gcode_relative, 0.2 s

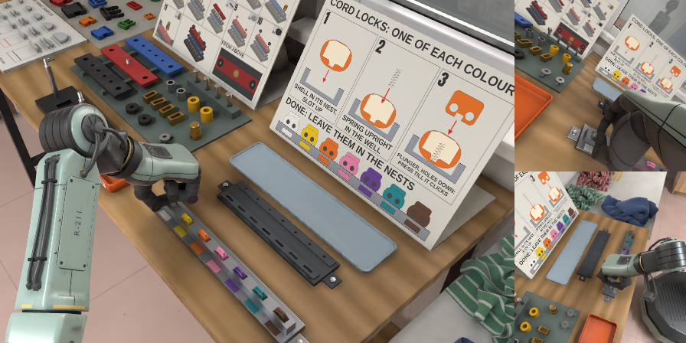R 626 187 35, 0 0 -100, 88 -47 0, 0, tips 22 48 129, 25 65 131, 8 54 76, -13 51 68. Base. Camera 162 -255 713, 62 36 -70, 49 -87 -1

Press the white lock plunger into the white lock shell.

G91 G1 X0.4 Y0.2 Z2.0 A0.0 B0.0 C0.0 S0.4
